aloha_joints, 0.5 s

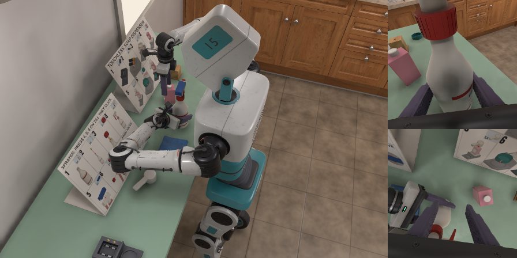R joints 101 48 -86 115 -78 98 58, 397 -190 197, 0 1 -100, 18 -98 0, 61. L joints 78 15 -110 101 -63 16 -49, 315 -191 57, -19 -84 -51, -98 22 0, 73. Torso joints 404. Base. Camera -166 994 1457, 22 -61 -76, -93 -37 3
[1.365, 0.265, -1.922, 1.755, -1.098, 0.271, -0.853, 0.57, 1.757, 0.842, -1.496, 2.011, -1.368, 1.703, 1.006, 0.47, 0.404, 0.000, 0.000, 0.000]

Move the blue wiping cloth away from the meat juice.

[1.366, 0.308, -1.906, 1.782, -1.092, 0.293, -0.869, 0.83, 1.797, 1.086, -1.435, 1.986, -1.333, 1.823, 0.757, 0.47, 0.403, 0.000, 0.000, 0.000]
